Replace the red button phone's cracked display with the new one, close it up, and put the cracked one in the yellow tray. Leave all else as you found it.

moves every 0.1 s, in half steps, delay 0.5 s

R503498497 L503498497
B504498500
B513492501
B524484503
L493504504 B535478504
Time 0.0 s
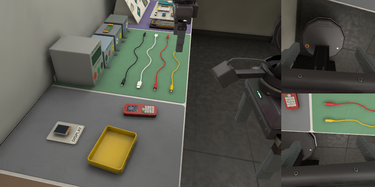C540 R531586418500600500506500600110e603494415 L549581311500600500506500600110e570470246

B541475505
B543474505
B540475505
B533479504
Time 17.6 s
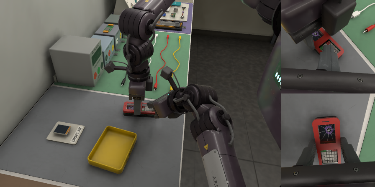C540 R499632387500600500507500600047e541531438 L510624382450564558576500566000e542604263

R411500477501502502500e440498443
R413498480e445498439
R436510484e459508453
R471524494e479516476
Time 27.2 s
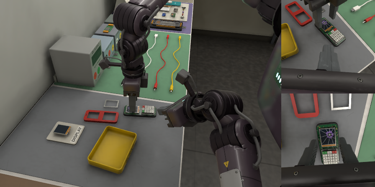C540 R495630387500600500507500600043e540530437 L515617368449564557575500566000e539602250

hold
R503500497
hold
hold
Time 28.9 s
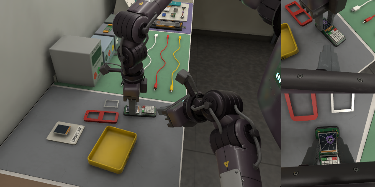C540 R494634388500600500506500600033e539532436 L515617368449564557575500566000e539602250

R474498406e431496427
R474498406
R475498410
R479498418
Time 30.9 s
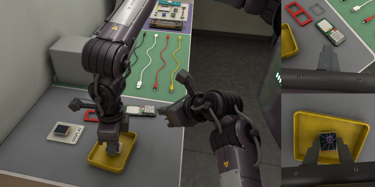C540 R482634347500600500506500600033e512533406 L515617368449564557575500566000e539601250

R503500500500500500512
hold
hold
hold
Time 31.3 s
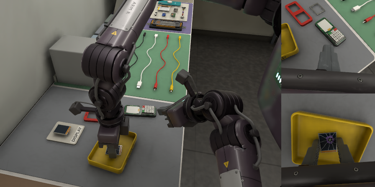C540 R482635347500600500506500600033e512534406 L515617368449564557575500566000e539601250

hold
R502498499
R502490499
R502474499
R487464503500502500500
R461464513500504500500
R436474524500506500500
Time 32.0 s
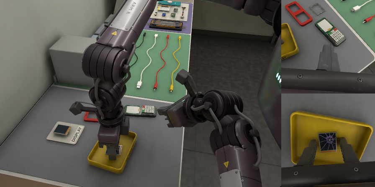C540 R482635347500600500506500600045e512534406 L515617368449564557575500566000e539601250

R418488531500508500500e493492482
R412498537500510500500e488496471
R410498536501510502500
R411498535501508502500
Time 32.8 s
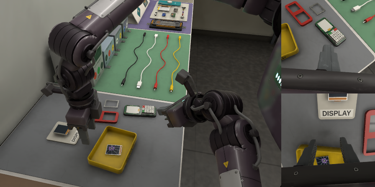C540 R458628356500600500515500599045e510530401 L515617368449564557575500566000e539602250

hold
R501498502501502502500
hold
hold
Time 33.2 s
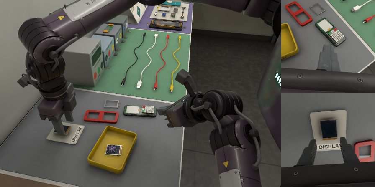C540 R444628362500600500520500598045e508533393 L515617368449564557575500566000e538602250

hold
hold
R504498499
R506498500
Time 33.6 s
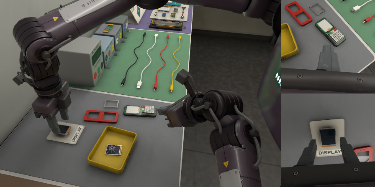C540 R441628363500600500521500598045e507534390 L515617368449564557575500566000e538601250

hold
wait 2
R500510500500498500500
R500518500
R500520500
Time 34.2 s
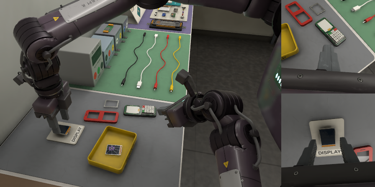C540 R441628363500600500521500598045e507534390 L515617368449564557575500566000e538601250

R502516499
R504510499
R504506499
hold
hold
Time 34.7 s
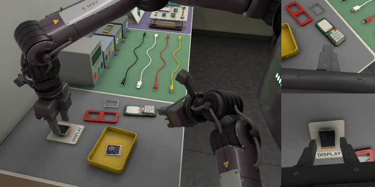C540 R441631364500600500520500598045e507536389 L515617368449564557575500566000e538601250

hold
R503498500500500500486
hold
hold
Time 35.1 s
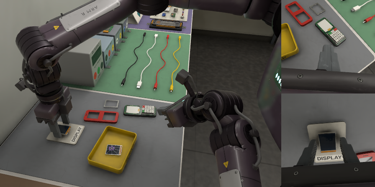C540 R441633364500600500520500598045e506537389 L515617368449564557575500566000e538601250

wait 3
R504492499
R507482499500500500497
R525478510500498500500e507478529
R556484525500496500500e519472568
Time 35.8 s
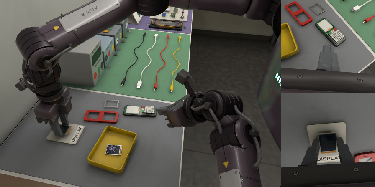C540 R441633364500600500520500598033e506537388 L515617368449564557575500566000e538601250

R581492535500494500500e532478594
R591496540500494500500e540486595
R592498539500494500500e545486585
R594498538500494500500
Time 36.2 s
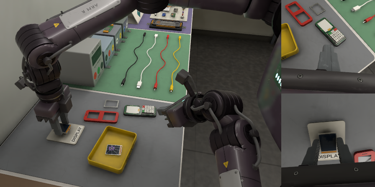C540 R442631364500600500519500598033e507536389 L515617368449564557575500566000e538601250

R595498539502492499500
R594498540500492497500
R592498539499494498500
R587498536500494500500e561498558
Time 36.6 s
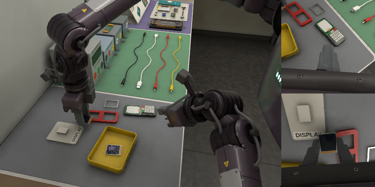C540 R459630372500600500516500599033e514531408 L515617369449564557575500566000e539601250

R574500531500494500500e552496542
R554500522e541500528
R532498512502498499500 Le507506499
R513496502
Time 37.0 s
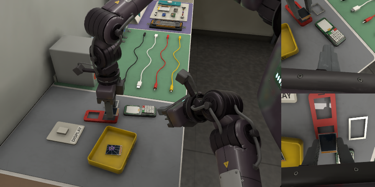C540 R479630381500600500510500599033e526530426 L515617368449564557575500566000e539602250

hold
hold
hold
hold
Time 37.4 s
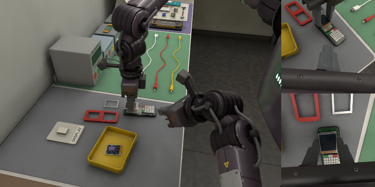C540 R494630388499600500507500600033e539529436 L516617368449564557575500566000e539602250

R502498499
hold
R500498500
hold
hold
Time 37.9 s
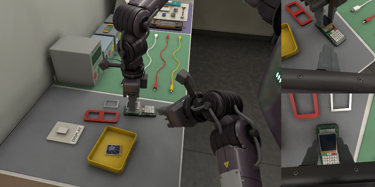C540 R494630388500600500507500600033e539529437 L515617368449564557575500566000e539601250

hold
R503506497
R503514497500502500500
R502514499
R500510497
R503508497
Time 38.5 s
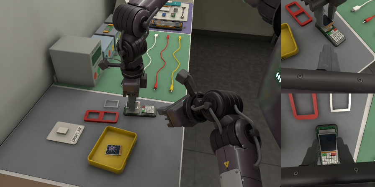C540 R494630388500600500507500600033e539529437 L515617368449564557575500566000e539601250

R502506499
R502504499
R502502499
hold
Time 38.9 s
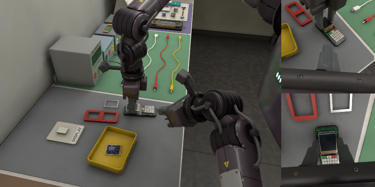C540 R494632388500600500507500600033e539530436 L515617368449564557575500566000e539601250

R502500499
hold
hold
R502498499500500500514
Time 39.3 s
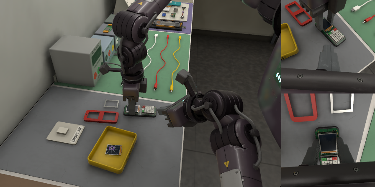C540 R494634388500600500507500600033e538531436 L515617368449564557575500566000e539601250

hold
hold
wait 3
R502492499
R497482500
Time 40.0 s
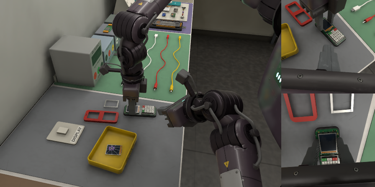C540 R494634388500600500507500600036e538531436 L515617368449564557575500566000e539601250

R480478507
R455486518
R439494527
R434498531500502500500
R443498526
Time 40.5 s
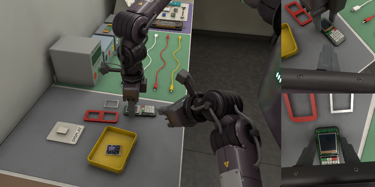C540 R494634388500600500507500600047e538531436 L515617368449564557575500566000e539601250

R459498517
R478498508
R494498502
hold
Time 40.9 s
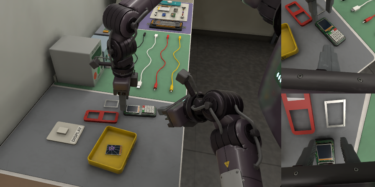C540 R485631392500600500507500600047e536530434 L515617368449564557575500566000e539601250

hold
R502508499
R500518500
R500520500
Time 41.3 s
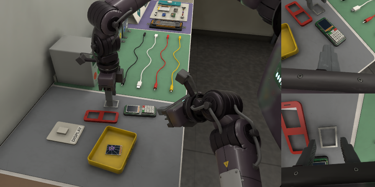C540 R475631396500600500508500600047e532530431 L515617368449564557575500566000e539601250

R500514497
R502510499
R502506499
hold
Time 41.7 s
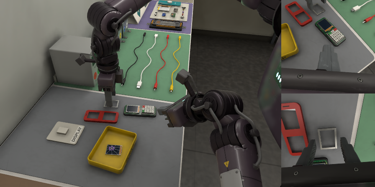C540 R475633397500600500508500600047e532531431 L515617368449564557575500566000e539601250

hold
hold
R503498497500500500460
R503498497500500500460
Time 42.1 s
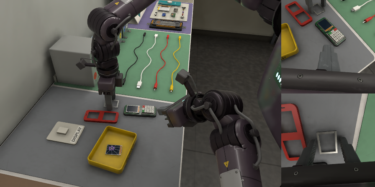C540 R475636397500600500508500600047e531532431 L515617368449564557575500566000e539601250

R502498499500500500460
hold
hold
R503498497501500502460
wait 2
R502492499
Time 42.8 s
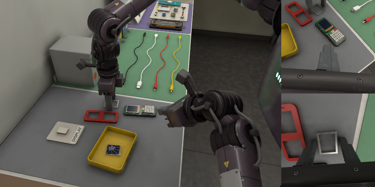C540 R475636397500600500508500600040e531532431 L515617368449564557575500566000e539601250

R502482499
R516472491
R544466480e520482514
R564472470500498500500
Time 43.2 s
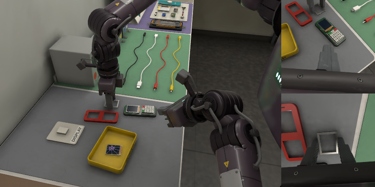C540 R475636397500600500508500600037e531532431 L515617368449564557575500566000e539601250

R573484465
R566494469
R548500476
R529500485
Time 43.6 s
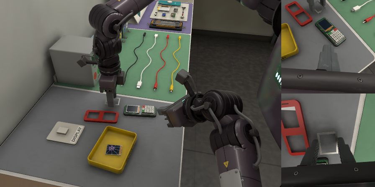C540 R477632396500600500508500600037e533531432 L515617368449564557575500566000e539601250

R515498493
hold
hold
hold
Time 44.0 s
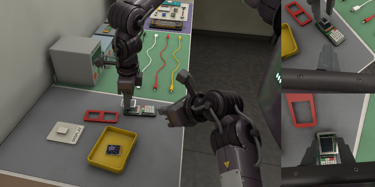C540 R492629389499600500508500600037e539530436 L516617368449564557575500566000e539602250

R502506499
R502514499
R503516497
R500512497
R500508497
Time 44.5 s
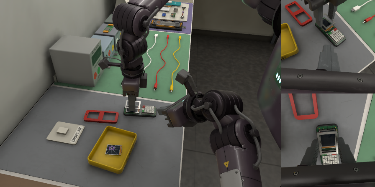C540 R494629388500600500508500600037e540530437 L515617368449564557575500566000e539602250

R502506499
hold
R502502499
hold
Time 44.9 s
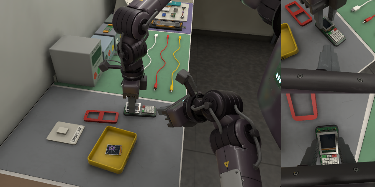C540 R494632388500600500508500600037e539531437 L515617368449564557575500566000e539602250

hold
hold
hold
hold
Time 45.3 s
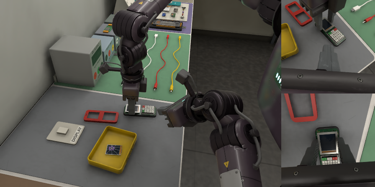C540 R494633388500600500508500600037e539532436 L515617368449564557575500566000e539602250

R502500499500500500510
R502500499500500500507
hold
hold
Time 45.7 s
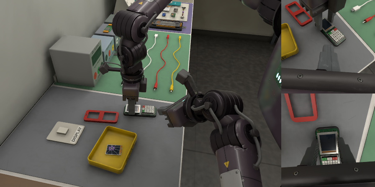C540 R494634388500600500508500600037e539532436 L515617368449564557575500566000e539602250

hold
hold
hold
hold
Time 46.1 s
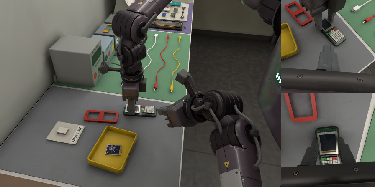C540 R494634388500600500508500600037e539532436 L515617368449564557575500566000e539602250

hold
R503494497
R503490497
R504488499e499488498
R504490499e500490500
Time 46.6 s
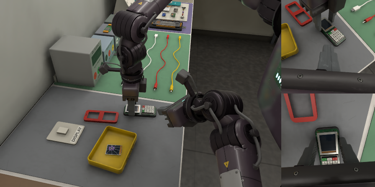C540 R494634388500600500508500600044e539532436 L515617368449564557575500566000e539602250

hold
hold
hold
R502498499500500500482
hold
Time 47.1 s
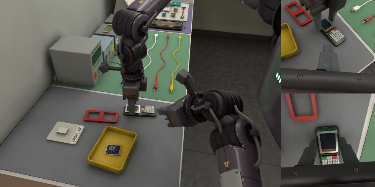C540 R494632388500600500508500600044e539531437 L515617368449564557575500566000e539601250

hold
hold
hold
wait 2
R502502499
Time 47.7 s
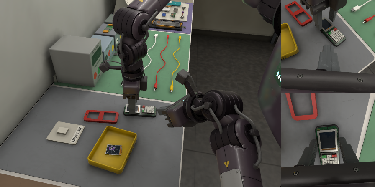C540 R494632388500600500507500600044e539530437 L515617368449564557575500566000e539601250

R502508499
R503512497
R503514497
R503522497
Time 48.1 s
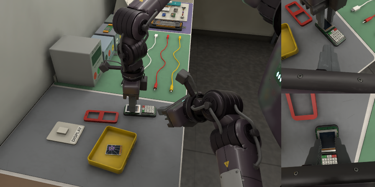C540 R494632388500600500508500600026e539530437 L515617368449564557575500566000e539601250

R503526497500500500500
R503528500
hold
hold
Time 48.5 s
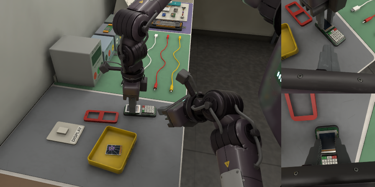C540 R494633388500600500508500600026e539531437 L516616368449564557575500566000e539601250

hold
hold
R503530500
R503534500
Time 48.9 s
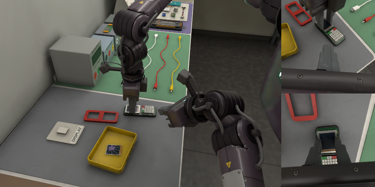C540 R494633388500600500508500600026e538531436 L516617368449564557575500566000e539601250

hold
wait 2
R503524500498500501533
R503512500
R503502500
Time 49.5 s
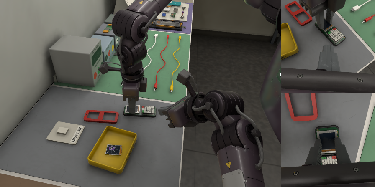C540 R494633388501600501507499600025e538531436 L516616368449564558575500566000e540601250

R502492499
R493484492
R478476490
R449482481e461486470
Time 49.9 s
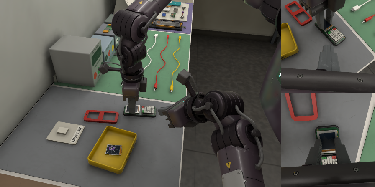C540 R494633388501600500507499600025e538531436 L515617368449564557575500566000e540602250

R421490476500502500500e441486451
R408496474
R414498474
R436502479
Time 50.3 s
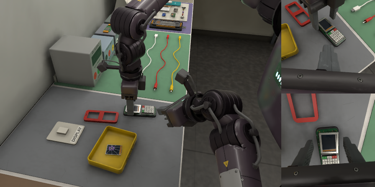C540 R493631387500600500507500600058e538531436 L515617368449564557575500566000e539601250

R460504487
R481502493
hold
hold
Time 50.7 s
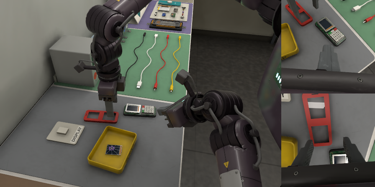C540 R473629382501600500508500600058e525529424 L515617368449564557575500566000e539602250

hold
R502510499
R503522500
R503524500
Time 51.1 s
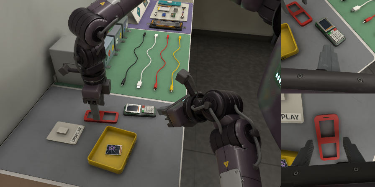C540 R467630380500600500508500600058e521530420 L515617368449564557575500566000e539601250

R502518499
R503512497
R503508497
hold
hold
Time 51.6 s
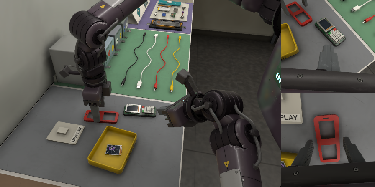C540 R467633381500600500508500600058e521532420 L515617368449564557575500566000e539602250

hold
R502498499501500502460
R502498499501500502460
R502498499500500500460
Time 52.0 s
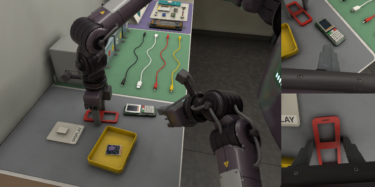C540 R467636380500600500508500600058e521533420 L515617368449564557575500566000e539602250

hold
R502498499500500500490
R502498499500500500490
R503492497500500500490
R504482499
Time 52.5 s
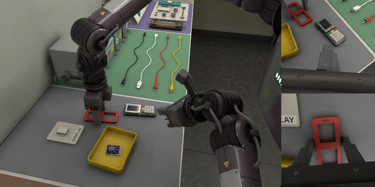C540 R467636380500600500508500600050e521533420 L515617368449564557575500566000e539602250

R521472503
R549468508e530480535
R576476514e544484547
R590488517e551494549
R594498519e555500548 Le509506498
